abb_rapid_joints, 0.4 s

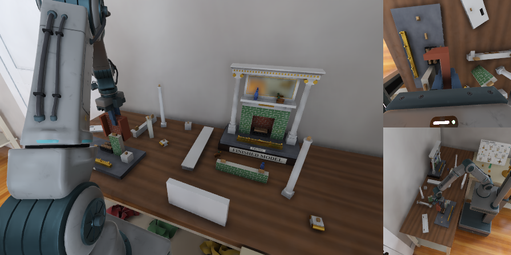R joints -22 36 19 95 -14 52 -43, 505 308 138, 0 -1 -100, 100 -3 0, 16. Torso joints 528. Base. Camera -16 -258 525, 79 33 -52, 37 -93 -2
MoveAbsJ [-21.6,35.5,18.5,94.5,-13.7,52.4,-42.8], vmax, fine, tool0;
g_MoveTo 15.9;
Set_torso [528.1];
Set_base [0.0,0.0,0.0];

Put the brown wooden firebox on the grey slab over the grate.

MoveAbsJ [-24.5,38.6,18.0,93.7,-14.7,50.1,-39.8], vmax, fine, tool0;
g_MoveTo 0.0;
